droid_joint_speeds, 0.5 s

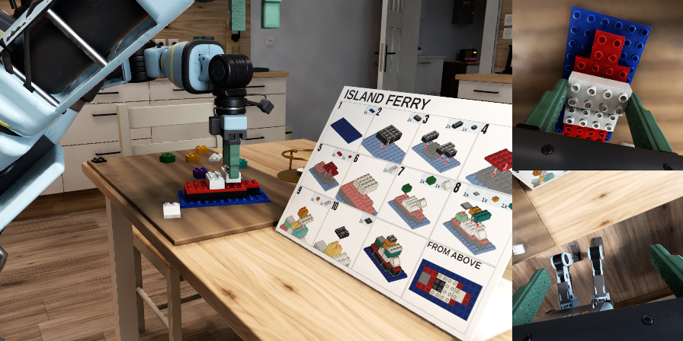R joints 167 39 -85 97 128 -115 68, 419 -199 371, 0 0 -100, 0 -100 0, 110. L joints 137 40 -98 107 99 -87 59, 507 175 79, -1 0 -100, -13 -99 0, 62. Torso joints 264. Base. Camera 190 -823 341, 34 91 -25, 94 -35 0

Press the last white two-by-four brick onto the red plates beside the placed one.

[0.00, 0.00, 0.00, 0.00, 0.00, 0.00, 0.00, 0.00, -0.03, 0.01, -0.01, 0.01, -0.03, 0.02, 0.01, 0.53, 0.000, 0.000, 0.000, 0.000]
